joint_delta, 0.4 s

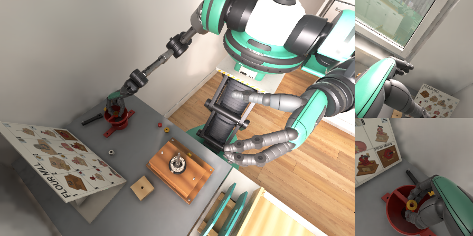R joints 0 35 -2 104 2 -72 90, 490 -416 87, 38 15 -91, 35 -94 0, 20, tips 15 28 124, 24 62 125, 6 64 125, -10 40 66, -21 39 60. L joints 65 49 -37 117 -124 61 -74, 534 79 535, 33 -88 -35, -93 -37 4, 96, tips 15 12 123, 21 -106 124, 4 -106 125, -13 -107 122, -28 -104 102. Torso joints 368. Base. Camera 733 87 775, -48 -30 -82, -59 81 5

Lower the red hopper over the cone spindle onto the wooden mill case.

R501505501507505493500482t501515496i499493497m500492498r500500497l500500497 L500500500500501500500500 B500500500
